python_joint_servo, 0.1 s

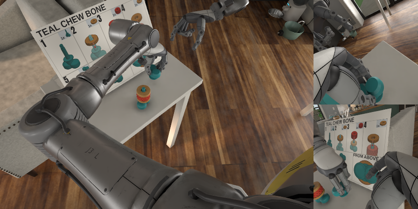R joints 95 45 -136 73 -136 -41 -66, 651 -143 147, -35 65 -67, 88 47 0, 52, tips 11 4 134, 17 97 136, 7 47 80, -11 43 71. L joints 58 31 -63 89 81 -56 -28, 637 -8 76, 1 1 -100, -5 100 1, 26, tips 15 -28 134, 26 -69 135, 7 -70 135, -11 -47 60. Torso joints 725. Base. Camera 179 313 691, 43 -33 -84, -53 -84 6
right.servo_j([1.652, 0.792, -2.366, 1.267, -2.381, -0.722, -1.144])
right.gripper.move(0.052)
right.move_thumb(0.011, 0.004, 0.134)
right.move_index(0.017, 0.097, 0.136)
right.move_middle(0.007, 0.047, 0.080)
right.move_ring(-0.011, 0.043, 0.071)
left.servo_j([1.004, 0.550, -1.107, 1.559, 1.409, -0.969, -0.489])
left.gripper.move(0.026)
left.move_thumb(0.015, -0.028, 0.134)
left.move_index(0.026, -0.069, 0.135)
left.move_middle(0.007, -0.070, 0.135)
left.move_ring(-0.011, -0.047, 0.060)
torso.move(0.725)
base.move(0.000, 0.000, 0.000)

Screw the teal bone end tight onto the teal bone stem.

right.gripper.move(0.038)
right.move_thumb(0.013, 0.015, 0.134)
right.move_index(0.016, 0.087, 0.136)
right.move_middle(0.007, 0.046, 0.081)
right.move_ring(-0.011, 0.043, 0.072)
left.servo_j([0.999, 0.587, -1.100, 1.656, 1.293, -0.961, -0.259])
left.gripper.move(0.011)
left.move_thumb(0.017, -0.047, 0.129)
left.move_index(0.025, -0.060, 0.133)
left.move_middle(0.006, -0.061, 0.132)
